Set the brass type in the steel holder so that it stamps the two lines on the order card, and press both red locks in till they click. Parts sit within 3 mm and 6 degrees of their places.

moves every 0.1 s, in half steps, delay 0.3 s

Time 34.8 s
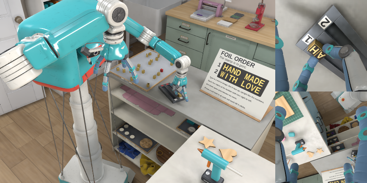C537 R489616425500600501536499593126t500427623i572500623m500572623r428500623e430587390 L570738560500600500410501456014t500512624i588500616m500485624r412500615e519668609

Lt500504499m500496499
Lt500505500r498500499
Lt500503500i504500497m500500499r495500496
Lt500501500i506500495m500501500
L499492501t500500499i506500495r494500495
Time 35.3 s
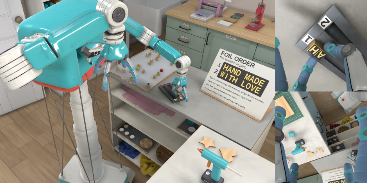C537 R489616425500600501536499593126t500427623i572500623m500572623r428500623e430587390 L570738561500600500410501456021t500516624i588500615m500481623r413500616e519668609

L499480501i505500496r495500496
L491468505
L480462514500502500500i502500498r498500498e491498531
L463468528t500502500m500498500r499500499
L447478543499502501500
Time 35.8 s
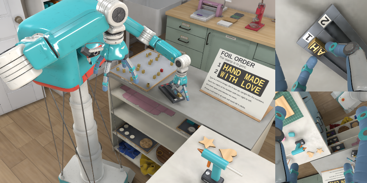C537 R489616425500600501536499593126t500427623i572500623m500572623r428500623e430587390 L570735561501600500410501456023t500518623i595500610m500482623r405500610e519668610

L432488557499504501500r498500498
L422494563500504500500i502500498
L415496565500504500500i502500498e443494582
L414498566500504500500e439490581
L414498569500504500500i502500498e439480578
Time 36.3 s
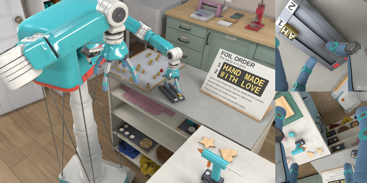C537 R489616425500600501536499593126t500427623i572500623m500572623r428500623e430587390 L556730571500600500409500459026t500520623i593500611m500480623r406500610e513667625

L414498569500504500500i502500498e439468575
L415498568500504500500e438462571
L415498568501504501500i504500496e438456565
L415496568501504501500e439448561
L415496568500504500500
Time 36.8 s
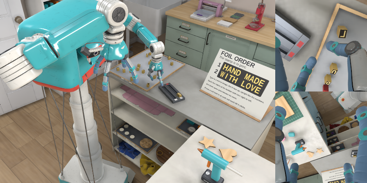C537 R489616425500600501536499593126t500427623i572500623m500572623r428500623e430588390 L533730589501600500407501462027t500520623i592500613m500480623r406500610e496662647

L415498568500504500500
L414498569500504500500
L415498568500504500500
L415498568500504500500
L420500563500504500500
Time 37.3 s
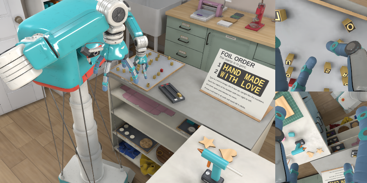C537 R489616425500600501536500593126t500427623i572500623m500572623r428500623e430588390 L510729608501600500406501466027t500520623i592500612m500480623r406500610e480646664

L430502557500504500500
L442508547
L455512534500502500500
L471514525501502501500
L486512514
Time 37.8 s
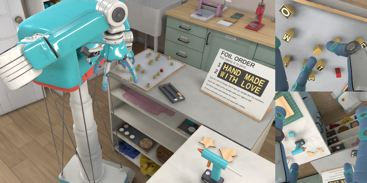C537 R489616425500600501536499593126t500427623i572500623m500572623r428500623e430588390 L488730624501600500405501470027t500520623i592500612m500480623r406500610e469626671

L494508503
hold
L499500501
hold
hold
